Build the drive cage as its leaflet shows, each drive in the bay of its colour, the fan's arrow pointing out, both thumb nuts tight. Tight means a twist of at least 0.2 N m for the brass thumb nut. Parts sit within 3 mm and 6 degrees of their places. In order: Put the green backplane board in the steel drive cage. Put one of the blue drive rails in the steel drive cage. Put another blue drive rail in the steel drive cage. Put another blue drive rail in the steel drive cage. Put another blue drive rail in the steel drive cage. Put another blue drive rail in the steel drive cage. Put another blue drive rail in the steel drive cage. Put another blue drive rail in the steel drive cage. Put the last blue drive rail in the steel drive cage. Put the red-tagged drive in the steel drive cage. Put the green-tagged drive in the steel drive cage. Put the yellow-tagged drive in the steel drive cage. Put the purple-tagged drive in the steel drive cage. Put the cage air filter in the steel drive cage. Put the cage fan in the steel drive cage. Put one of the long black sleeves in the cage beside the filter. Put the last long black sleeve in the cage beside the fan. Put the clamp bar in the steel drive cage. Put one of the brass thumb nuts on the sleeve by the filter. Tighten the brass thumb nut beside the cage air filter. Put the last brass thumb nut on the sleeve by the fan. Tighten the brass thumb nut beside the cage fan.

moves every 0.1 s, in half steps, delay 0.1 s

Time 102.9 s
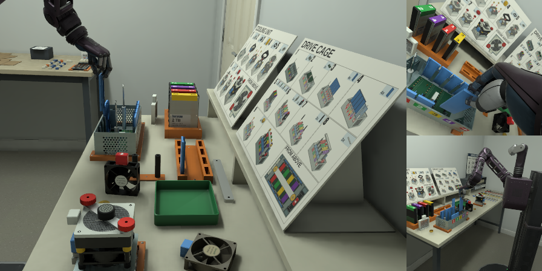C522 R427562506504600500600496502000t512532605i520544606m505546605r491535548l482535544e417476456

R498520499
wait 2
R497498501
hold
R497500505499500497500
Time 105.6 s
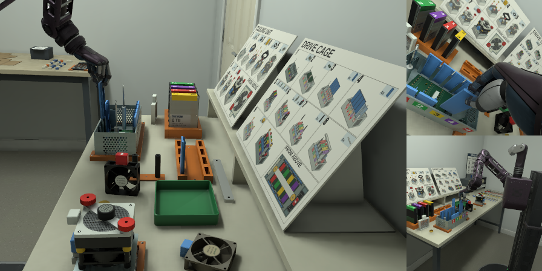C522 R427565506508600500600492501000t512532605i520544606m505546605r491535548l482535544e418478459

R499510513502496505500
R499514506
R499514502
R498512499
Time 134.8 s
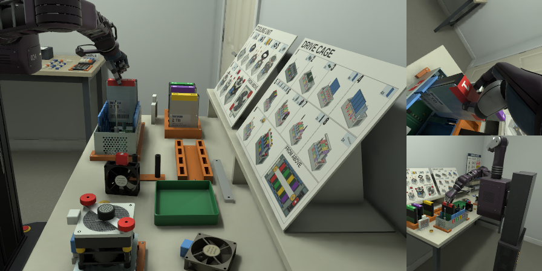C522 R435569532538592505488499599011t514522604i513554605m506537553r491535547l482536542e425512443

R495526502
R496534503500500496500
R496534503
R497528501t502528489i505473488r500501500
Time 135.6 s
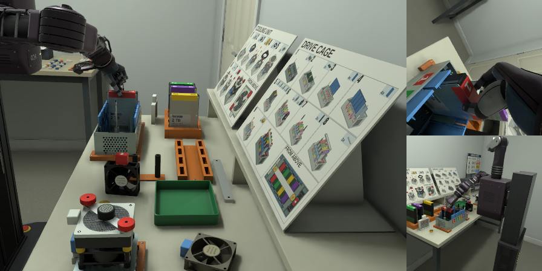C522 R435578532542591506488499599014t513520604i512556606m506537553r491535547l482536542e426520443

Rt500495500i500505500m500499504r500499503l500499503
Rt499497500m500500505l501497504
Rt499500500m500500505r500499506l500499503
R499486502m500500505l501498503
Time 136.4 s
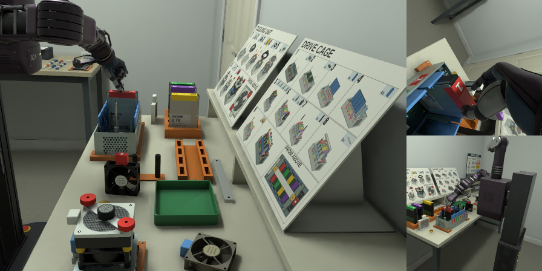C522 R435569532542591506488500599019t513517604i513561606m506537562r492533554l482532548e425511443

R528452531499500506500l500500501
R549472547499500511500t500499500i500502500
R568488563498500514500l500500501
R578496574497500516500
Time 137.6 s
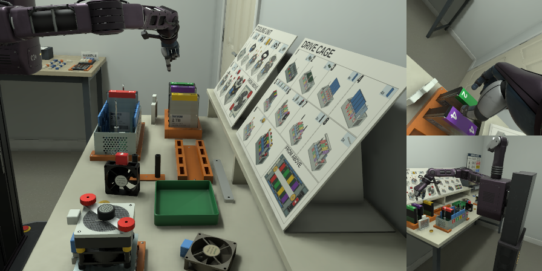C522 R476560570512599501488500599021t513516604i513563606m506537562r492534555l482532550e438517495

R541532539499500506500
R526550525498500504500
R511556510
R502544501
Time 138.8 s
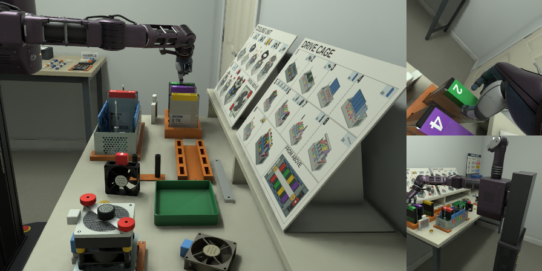C522 R483577577507600501489500599015t513520604i513558606m506537562r492534555l482532550e434529513

R497514501t500504500i500494500
R497506501t500499500i500494500
Rt501512497i502487496m500500499r500500499l500501499
Rt503527491i505475489m500500497r500500498l501501498
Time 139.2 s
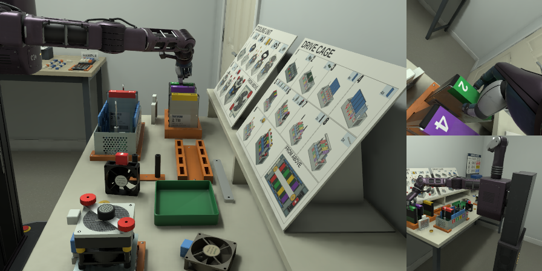C522 R483579577507600501489500599013t513520604i513554606m506537562r492534555l482532550e434530513

Rt505538482i507467481r500500497
Ri507469482m500500497l501500498
Rt504538482i507467482m500500497r500500498l500500498
R497484501i507466481r500500498l500500498
R497462501m500500497r500500498l500500498
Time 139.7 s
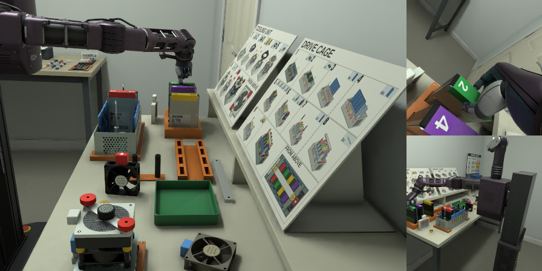C522 R483578577507600501488500599011t512522604i513554605m506537557r492533552l482533546e434530513

R497430501
R496400500m500500498r500500498l500501498e499438502
R494380499m500500498r500500498
R496374500
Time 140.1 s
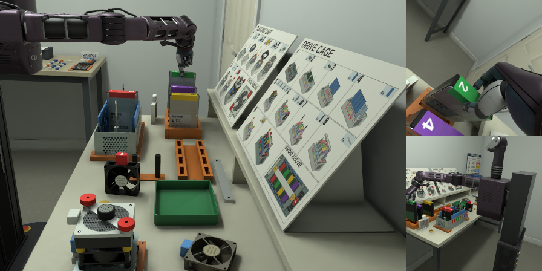C522 R483558577507600501489500599011t512522604i513554605m506537554r492533549l482534544e434520513

R495380497
R490390493m500501499r500501499l500501499
R484410486
R477440478e517460435
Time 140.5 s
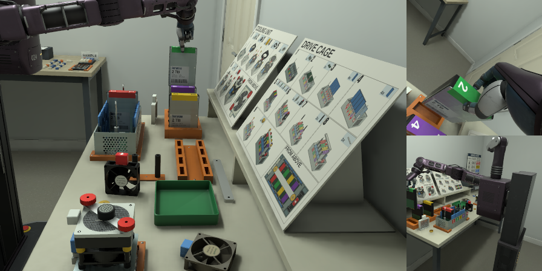C522 R482540576507600501488500599011t512522604i513554605m506538553r492534548l482535543e430509518

R475464468499500502500e524470412
R472476465t506537482r500501499e518474418
R468476465e514480423
R453482449e511478395
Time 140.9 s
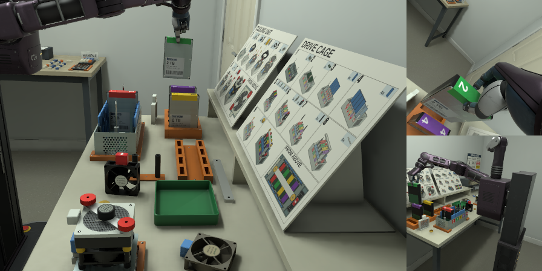C522 R478535570506600501489500599011t512522604i513554605m506538553r492535547l482535543e435504501

R439490427502500501500e504478367
R427494411501500503500e494482361
R422496406e485488372
R423496409500500504500e476490381
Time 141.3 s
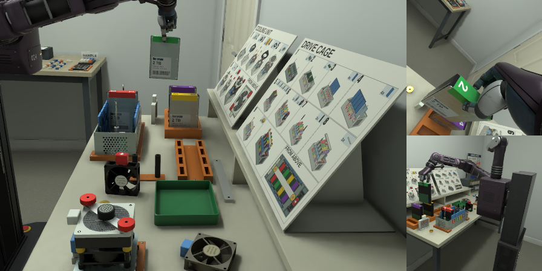C522 R465534554506600501489499599011t513522604i513554605m506538553r492535547l482535543e434500474

R424496412e468494388
R424496412e461496394
R424498412e457502398
R431502417501498503500e455508408
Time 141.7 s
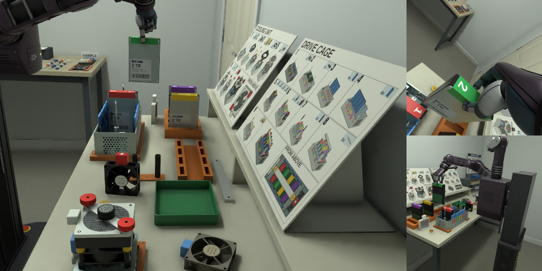C522 R450534536505600502489499599011t513522604i513554605m506538553r492535547l482535543e427499452

R436512424
R448538441
R462556458498500504500
R480560477
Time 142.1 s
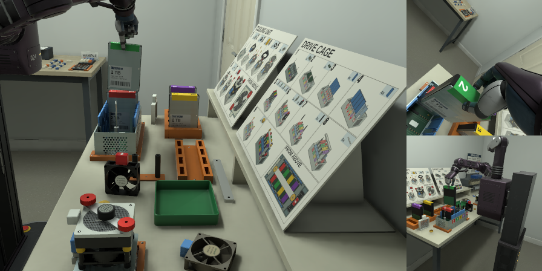C522 R439543522503600502488498599011t513522604i513554605m506538553r492535547l482535543e419504438

R493548492
R497526501
hold
hold
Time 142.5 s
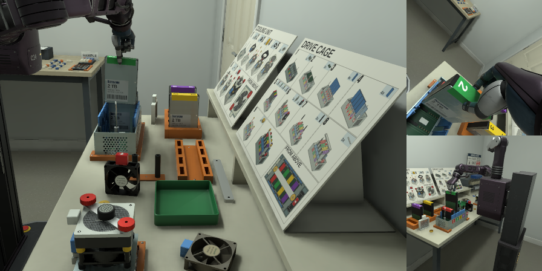C522 R439548521503600502488498599011t513522604i513554605m506538553r492535547l482535543e419508436

hold
hold
hold
hold
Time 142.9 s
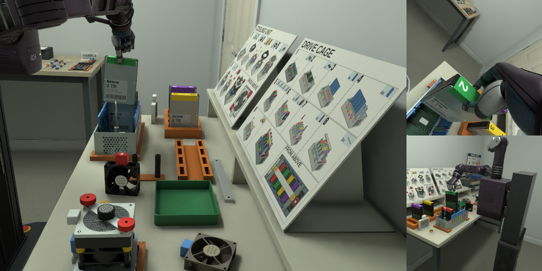C522 R439548521503600502488498599011t513522604i513554605m506538553r492535547l482535543e419508436

R497500501499500497500
R497506501497502496500
R497510501
R497508501e498498499
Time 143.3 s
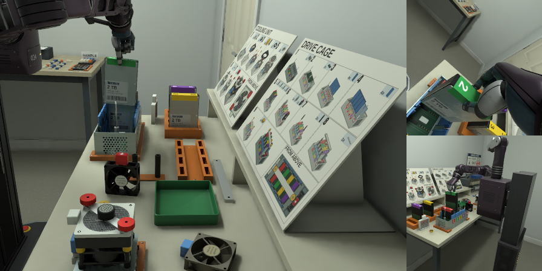C522 R439550521504600501489499599011t513522604i513554605m506538553r492535547l482535543e419508436

R504504502e499500497
R508498502501500498500e501498503
R505498503501500494500
R498498504500500491500
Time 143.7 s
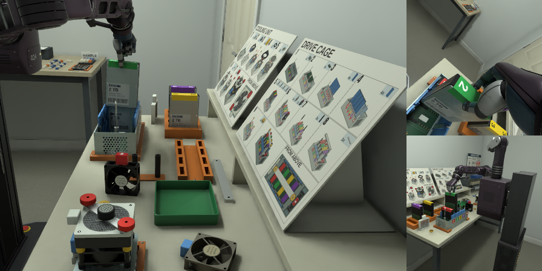C522 R440551521506600501489499599011t513522604i513554605m506538553r492535547l482535543e419508436

R495504502501500494500
R497510501
R496516500
R495516502
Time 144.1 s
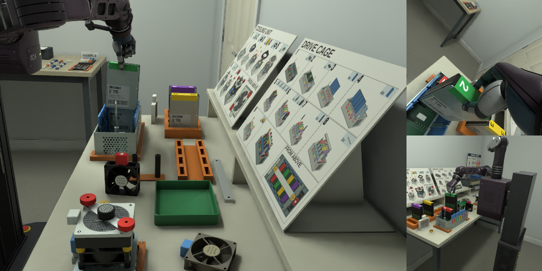C522 R440553521508600502489499599011t513522604i513554605m506538553r492535547l482535543e419509436

R495510502
hold
hold
hold
R490506502
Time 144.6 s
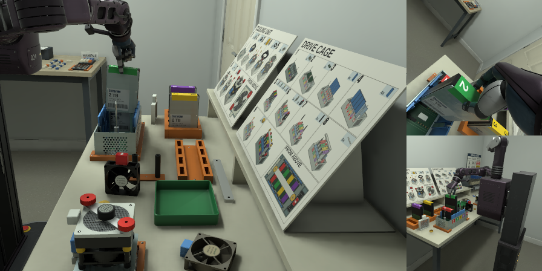C522 R440555521508600502489499599011t513522604i513554605m506538553r492535547l482535543e419510435

R484518501
R484530501
R488538501
R492552503e503516499
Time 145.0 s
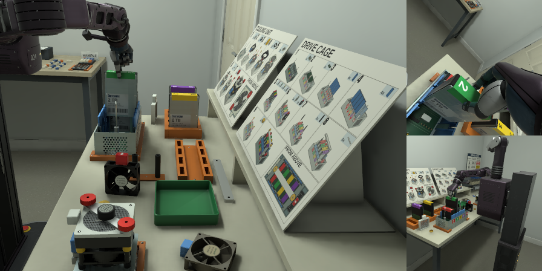C522 R438562521508600502489499599011t513522604i513554605m506538553r492535547l482535543e419512435

R495562502
R497564501
R497556501
R497542501
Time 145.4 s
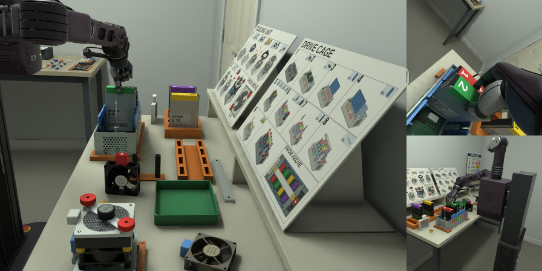C522 R437575521508600502489499599011t513522604i513554605m506538553r492535547l482535543e421518435

R496528503t504529489i505473488r500501500
Rt501511497i501490497
R497500501t500499500i500501500r500499500
Rt500497500i500503500r500499500
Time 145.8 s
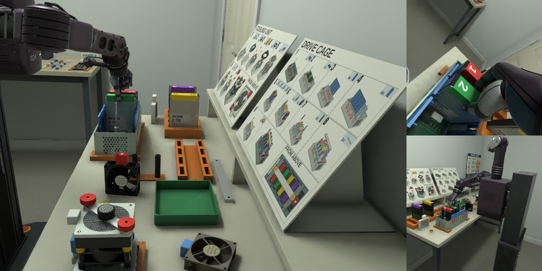C522 R437578521508600502489499599013t513521604i512555606m506538553r492536547l482535543e421520436

R499498502t500495500i500505500
Rt500495500i500506500m500499504r500500503l500499503
Rt500498500i500504500m500500505r500499503
Ri500503500m499500505r500499506l500498505
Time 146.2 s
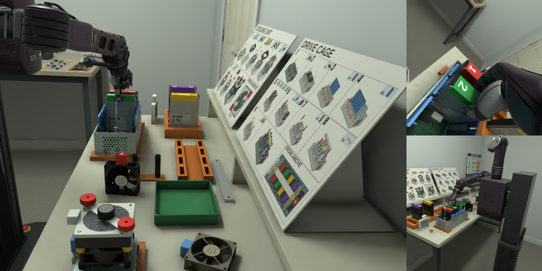C522 R437578521508600502489499599020t513516604i513560605m506537556r492534549l482534545e421520436

R497496501t500501500m499500505l500500503
R497480501t500501500i500503500
R501458503m500499503r500500502l501500502
R512448508i500500499m500500501l501499502
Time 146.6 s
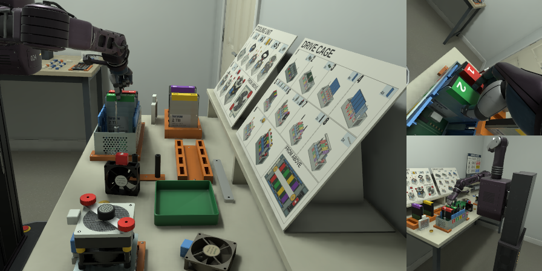C522 R438573521508600502489499599020t513517604i513563605m505537562r492534554l482533549e420518435

R528450511t500499500i500500499m500500501
R549466518499500502500i500500501m500500501r500500501e519482526
R569484523i500501501e527492537
R588496530e536504550
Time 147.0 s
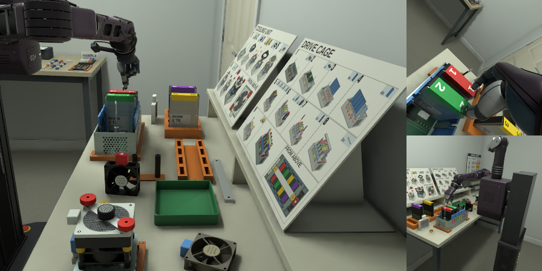C522 R446567524507600501489500599021t513516604i513563606m505537562r492534555l482533550e424515440

R601500534e539510558
R606498534
R607498535
R604500533
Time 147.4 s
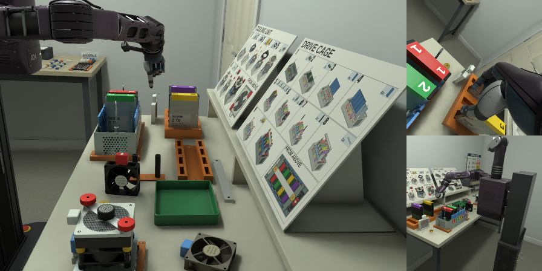C522 R467567530507600501489499599021t513516604i513563606m505537562r492534555l482533550e432518453

R598500532498500499500
R586500529
R566504524
R542516515
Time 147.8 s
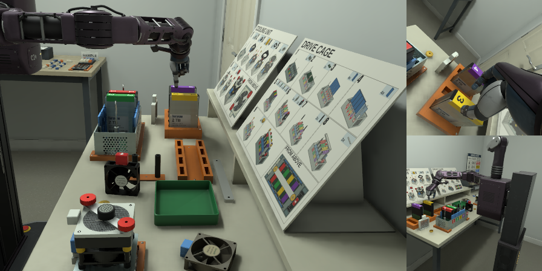C522 R486568536506600501489500599021t513516604i513563606m505537562r492534555l482533550e438522470

R523528508e504512529
R510524502
hold
R497502501
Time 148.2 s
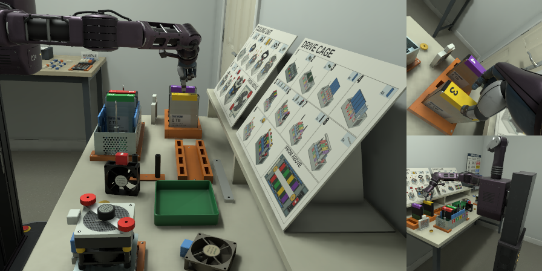C522 R488571537506600501489500599021t513516604i513563606m505537562r492534555l482533550e438524474

hold
hold
R497516501
R497532501t500505500i500494500
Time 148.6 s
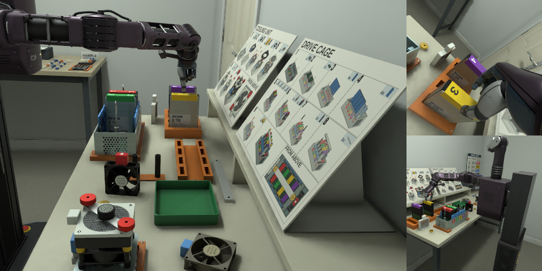C522 R488574537507600501489500599021t513516604i513563606m505537562r492534555l482533550e438524473

R497536501
R496526503t500505500i500494500
R496514503t500504500i500493500
Rt500499500
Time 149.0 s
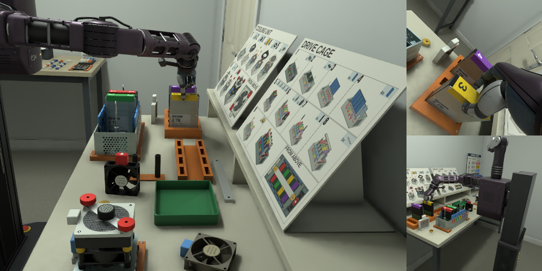C522 R488578537507600501489500599013t513521605i513556606m505537562r492534555l482533550e438528473

Rt500507498i501491497
Rt502523492i503479491m500500498r500500498l500500498
Rt504536484i506469483m500500497
Rt505537482i507467482r500500497
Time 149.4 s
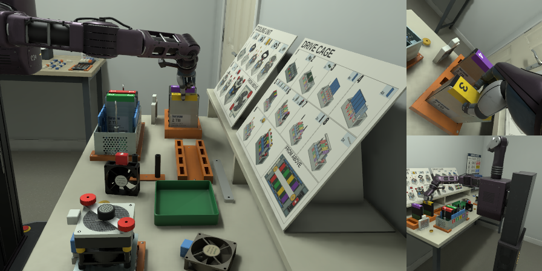C522 R488579537507600501489500599011t513522604i513554605m505537561r492534554l482533548e438528473

Ri507467482m500500497l501500498
R497486501r500500498
R497464501m500500497r500500498l501500498
R497432501501500498500i507466481r500500498l500500498
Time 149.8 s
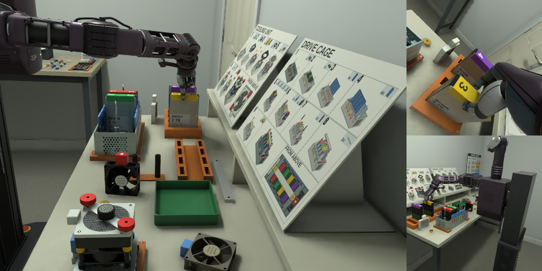C522 R488577536506600501489500599011t513522604i513554605m505537558r492533552l483533546e438527473

R496402503
R493384501m500500498r499500498l500500498e497440501
R491380500e496436505
R478386494e493436492
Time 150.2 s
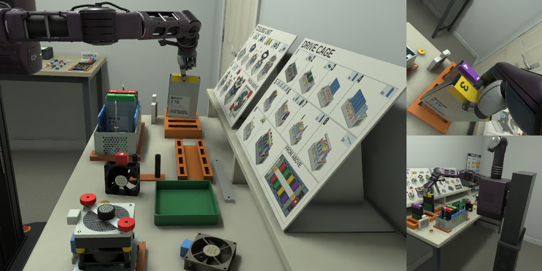C522 R488556536507600501489500599010t513523604i513554605m505537555r492533549l482533544e438516472

R461396484m500500498r500501499l500501499e487440472
R441412470499500502500e477450445
R422432459501500503500e471464425
R409458453e463478410
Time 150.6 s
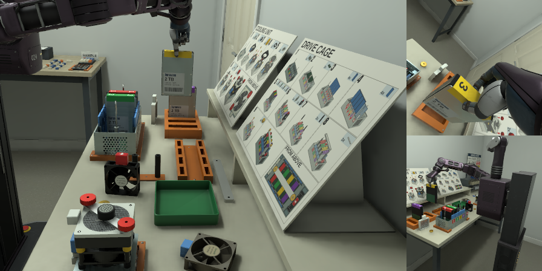C522 R475538530507600501489500599010t513523604i513554605m505537553r492534548l482534543e433506462

R403478448501500503500t504536482m500501499r500501499l500501499e457488407
R399492446500500504500e452496409
R398496448e449502415
R402498450500498504500e448504423
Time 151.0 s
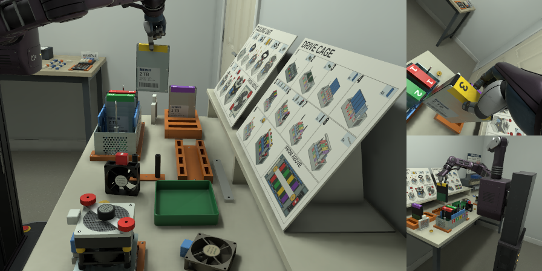C522 R458537520505600501489499599011t513523604i513554605m505538552r492535547l482535543e424504443

R408500455500498504500e450506432
R423514462r499501499e456512444
R439534469500500504500e464522454
R458548481e474526466
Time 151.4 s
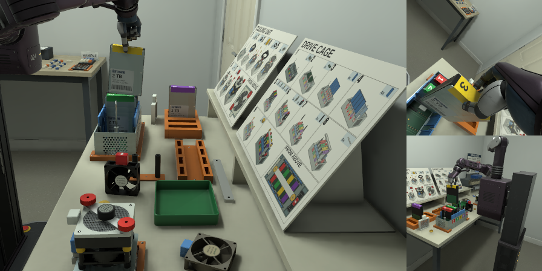C522 R441541511503600502489499599011t513523604i513554605m505538552r491536547l482535542e414507432

R478550490e487524481
R492536498e495516491
R496516503
hold
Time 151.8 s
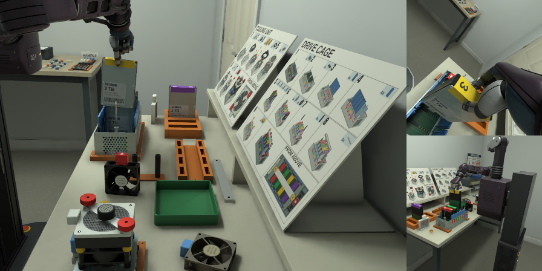C522 R440548510502600502489499599011t513523604i513554605m505538552r491536547l482535542e413510429

R497496501
hold
hold
hold
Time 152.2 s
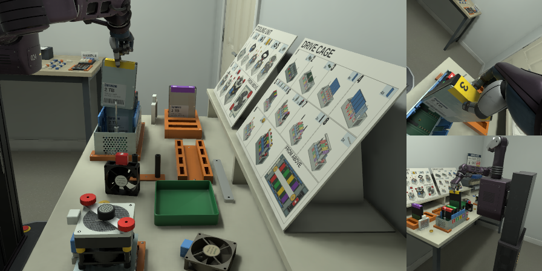C522 R440548510502600502489499599011t513523604i513554605m505538552r491536547l482535542e413511429

hold
R496498500499500497500
R496500500498498495500
R496504500
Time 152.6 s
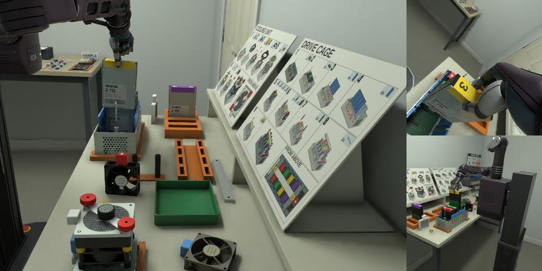C522 R440549510504600501488499599011t513523604i513554605m505538552r491536547l482535542e413511429

R497506501
R504504502
R508500502
R505498503500500496500
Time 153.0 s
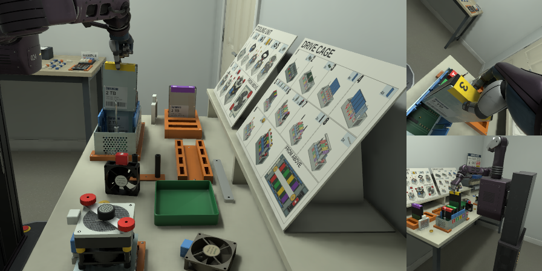C522 R441550509505600501488500599011t513523604i513554605m505538552r491536547l482535542e413511429

R498498504502500492500
R496502503502500492500
R497510501
R495516502
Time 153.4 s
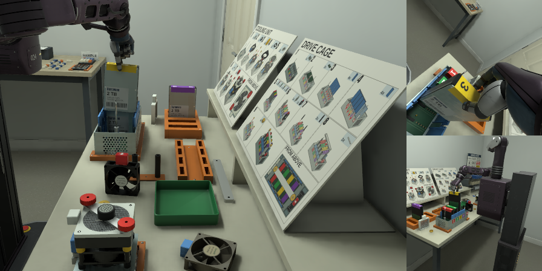C522 R441552510509600502488499599011t513523604i513554605m505538552r491536547l482535542e412512428

R495516502
R495508502499500502500
hold
hold
